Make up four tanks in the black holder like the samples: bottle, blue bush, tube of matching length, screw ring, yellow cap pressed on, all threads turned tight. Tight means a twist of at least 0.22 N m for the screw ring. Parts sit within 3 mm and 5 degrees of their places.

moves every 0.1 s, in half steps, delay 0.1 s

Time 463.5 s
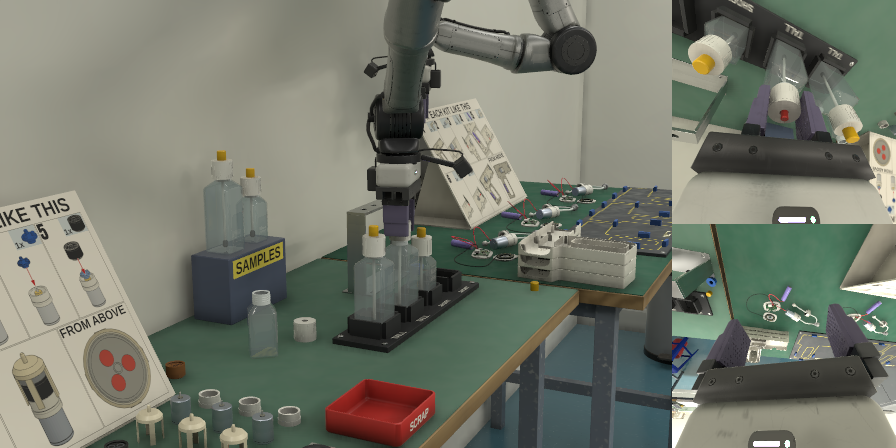C513 R544557737500600500515500599094e624522751 L526588611500600499473499404033e532485553

L501500503502488501500
L502500501502446501500
L500500500502404501500
L500500500500384500500
L500500500500382500500
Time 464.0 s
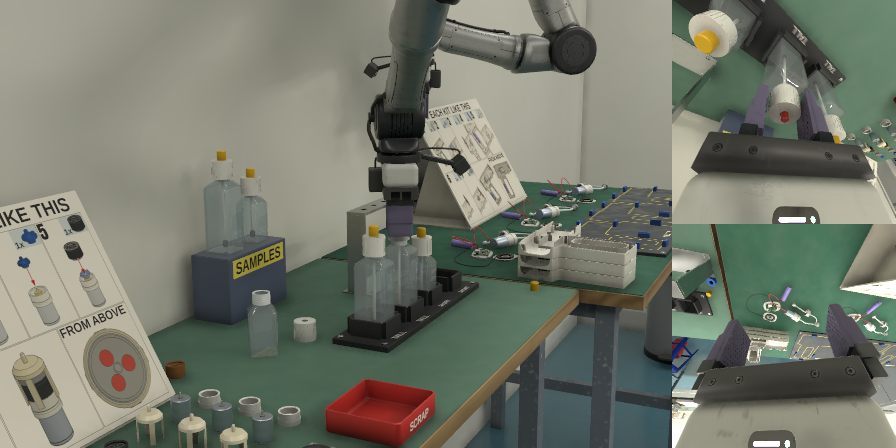C513 R544557737500600500515500599094e624522751 L526588611500600500500500400036e535486552

L500500500500382500500
L500502500500380500500
L500502500500380500500
L500500500500380500500e528510499
L500500500499380502500
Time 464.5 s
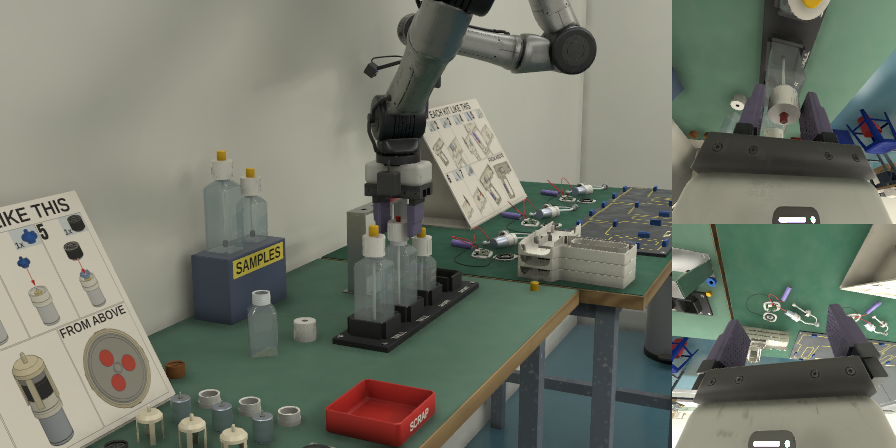C513 R544557737500600500515500599094e624522751 L526588611500600500594500465043e545489551

L500500500499382502500
L502500501500382500500
L502500501500382500500
L500500500500380500500
L500500500500380500500
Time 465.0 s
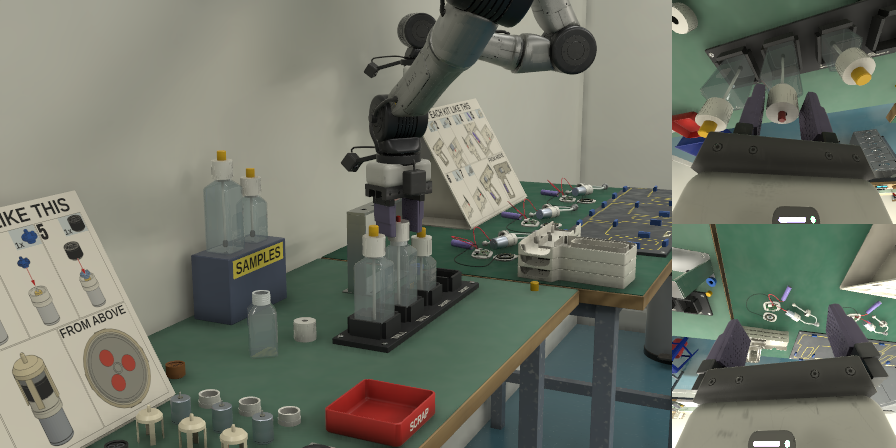C513 R544557737500600500515500599094e624522751 L526588611500600500580500560043e554493551

L500500500500382500500
L500500500500382500500
L500500500499382502500
L500500500499380502500e552524522
L501500503500380500500
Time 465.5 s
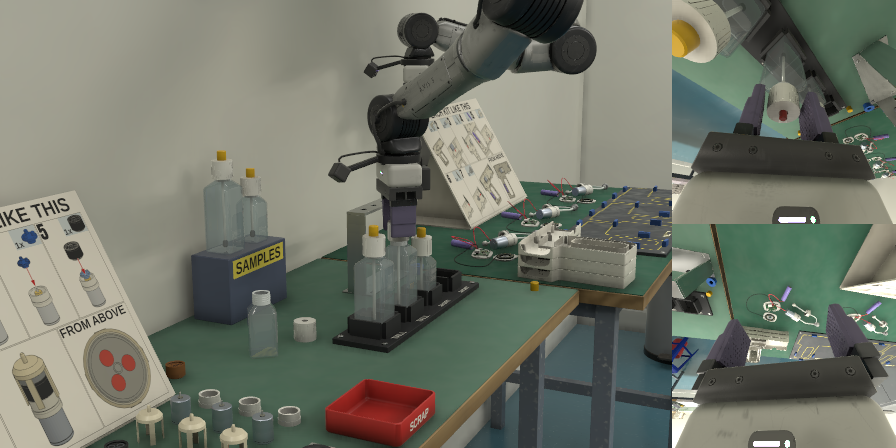C513 R544557737500600500515500599094e624522751 L526588611500600500472500596043e567499555

L499500502500382500500
L500502500500382500500
L500502500500390500500
L500500500500430500500
L500500500499474502500
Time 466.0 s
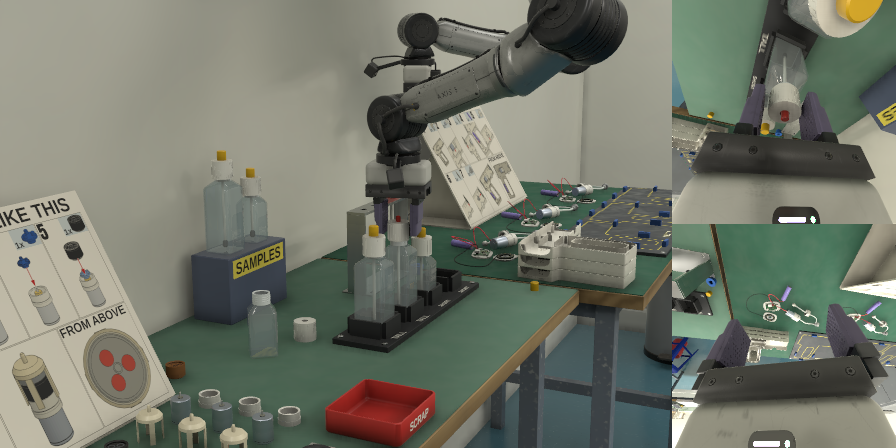C513 R544557737500600500515500599094e624522751 L526588611500600501402500520043e584507565

hold
L500500500
L501500503500500500479
L500500500500498500500
L500500500500494500500e496500498
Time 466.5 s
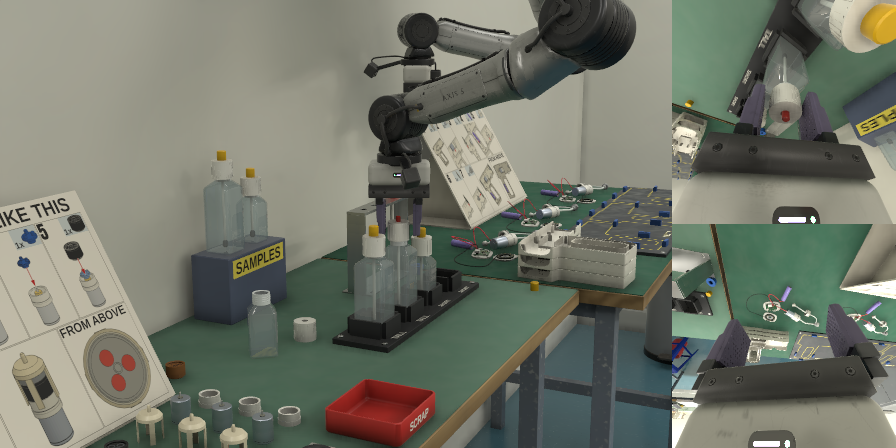C513 R544557737500600500515500599094e624522751 L527588611500600500400500508043e587508567

L500500500500498500500
L500500500500514500500
L499500502500556500500
L498500499500596500500
L498500499500616500500
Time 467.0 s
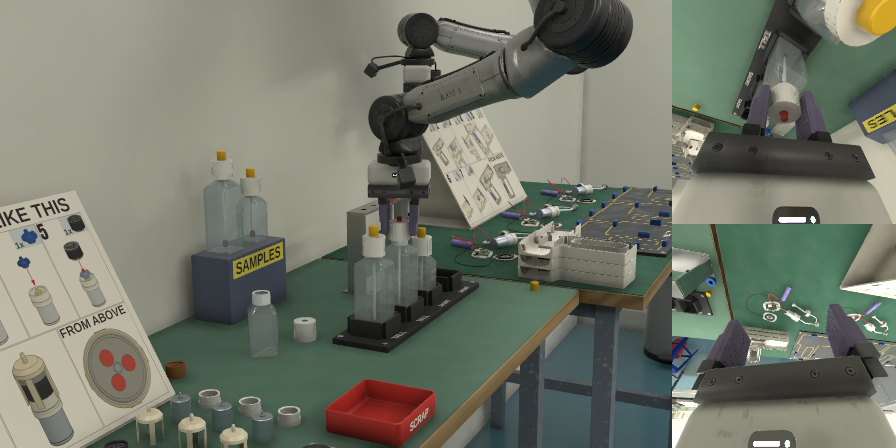C513 R544557737500600500515500599094e624522751 L527588611500600500403500523033e583506564

L500500500500620500500
L499500502500620500500
L499500502502618501500
L499500502503620499500
L499500502503620499500e442474481
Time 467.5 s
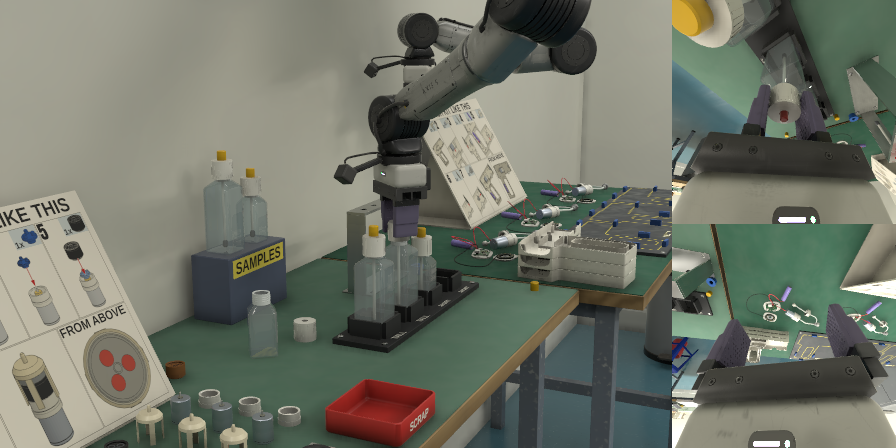C513 R544557737500600500515500599094e624522751 L527588611500600499466501594033e567499555

L499500502502618501500
L499500502502618501500
L500500504501620498500
L498500504501620498500
L501500503503620499500
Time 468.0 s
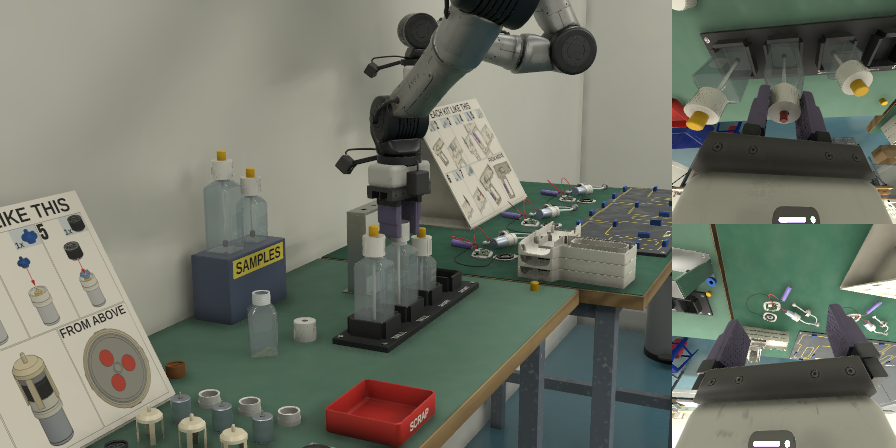C513 R544557737500600500515500599094e624522751 L527588611500600499569501572033e553493551

L502500501503620499500
L501500503503620499500
L501500503501620498500
L502500501501620498500
L502500501501620498500
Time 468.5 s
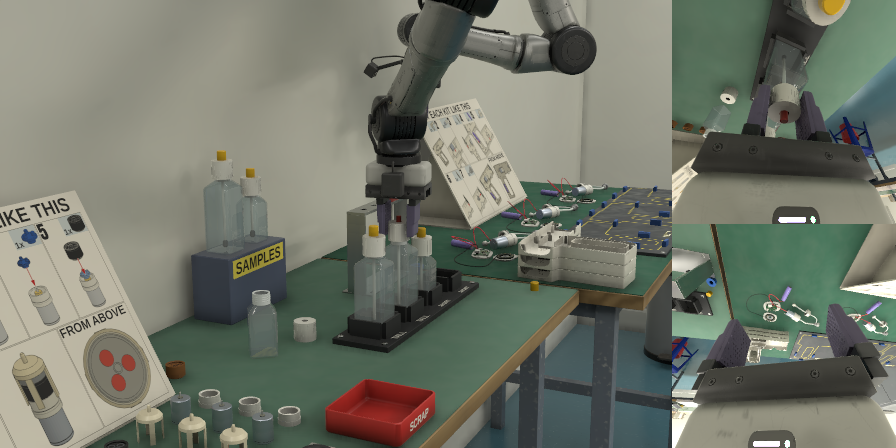C513 R544557737500600500515500599094e624522751 L526588611500600499591500460033e544489551

L502500501501618498500
L500500500501620498500e460484506
L500500500501620498500
L500500500500612500500
L502500501500570500500
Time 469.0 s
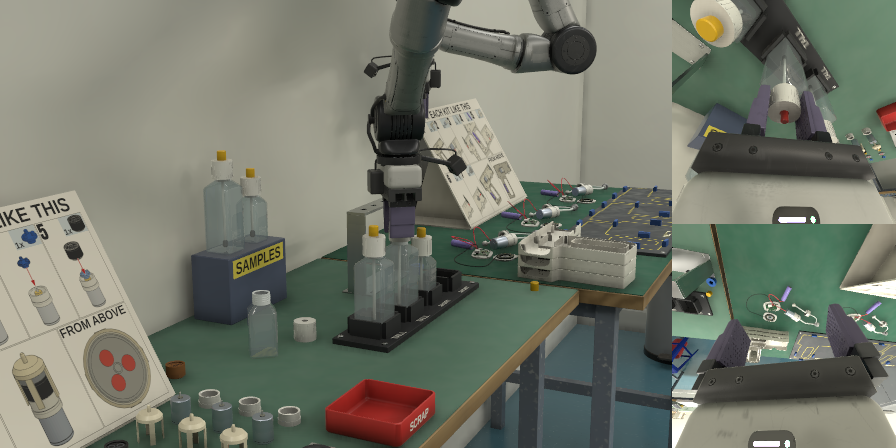C513 R544557737500600500515500599094e624522751 L526588611500600500504500400033e534486552

L500500500500526500500
hold
hold
L500500500501496498510
L500500500501486498500
